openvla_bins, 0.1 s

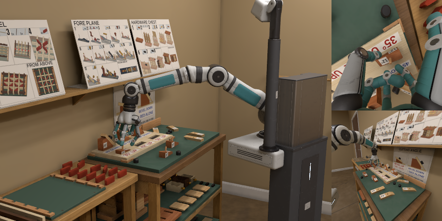R -191 149 1959, -12 98 13, -92 -16 36, 46, tips 0 -33 146, 110 -35 131, 17 25 147, -17 24 147, 20 6 93. Base. Camera 1473, 0 -98 -22

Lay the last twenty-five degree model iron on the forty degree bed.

140 121 137 130 114 125 74 128 128 128 128 128 128 129 128 127 128 128 128 128 128 128 128 128 128
